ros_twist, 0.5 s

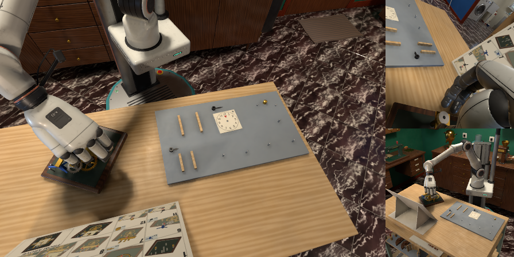R 522 -371 92, 1 0 -100, 93 38 1, 30, tips 21 41 176, 33 92 178, 9 92 177, -14 57 94, -30 55 85. Base. Camera 870 -300 661, -38 30 -87, 55 83 5

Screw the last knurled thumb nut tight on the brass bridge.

twist: {linear: {x: 0.001, y: -0.001, z: -0.012}, angular: {x: 0.00, y: 0.00, z: 0.00}}
gripper: {position: 0.030}
thumb: {thumb_x: 0.000, thumb_y: 0.000, thumb_z: 0.000}
index: {index_x: 0.000, index_y: 0.000, index_z: 0.000}
middle: {middle_x: 0.000, middle_y: 0.000, middle_z: 0.000}
ring: {ring_x: 0.000, ring_y: 0.000, ring_z: 0.000}
little: {little_x: 0.000, little_y: 0.000, little_z: 0.000}
cmd_vel: {linear: {x: 0.000, y: 0.000}, angular: {z: 0.000}}
